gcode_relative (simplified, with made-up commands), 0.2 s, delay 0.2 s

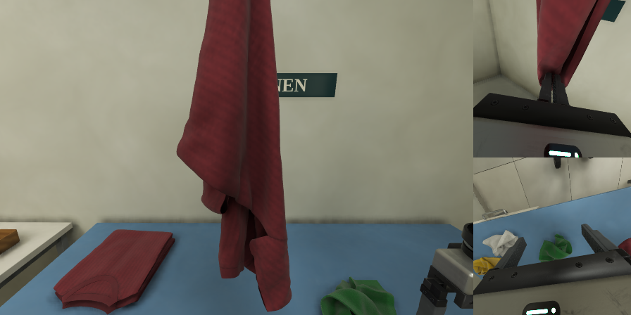R 350 -315 1101, 0 0 -100, 0 100 0, 110. L 506 12 1698, 86 -49 9, 50 87 0, 5. Base. Head 0 15. Camera 134 0 1409, 97 0 -26, 0 -100 0

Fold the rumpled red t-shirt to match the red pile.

T2 G91 G1 X4.3 Y9.8 Z-4.7 A-0.2 B-0.3 C5.7 S3.1
